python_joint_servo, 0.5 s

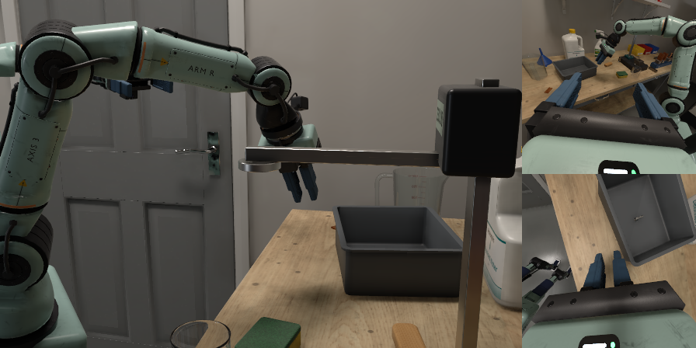R joints 12 0 1 92 -2 53 119, 413 -321 177, 44 15 -89, 65 -73 20, 19. L joints -28 -18 -24 110 53 71 84, 272 95 353, 19 -96 -19, -98 -19 -3, 94. Torso joints 299. Camera -93 -1034 401, 49 84 -21, 86 -51 -1
right.servo_j([0.215, 0.007, 0.017, 1.605, -0.039, 0.925, 2.069])
right.gripper.move(0.019)
left.servo_j([-0.497, -0.322, -0.420, 1.912, 0.923, 1.241, 1.459])
left.gripper.move(0.094)
torso.move(0.299)

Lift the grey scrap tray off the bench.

right.servo_j([0.315, 0.374, 0.044, 1.130, 0.267, 1.206, 1.766])
right.gripper.move(0.056)
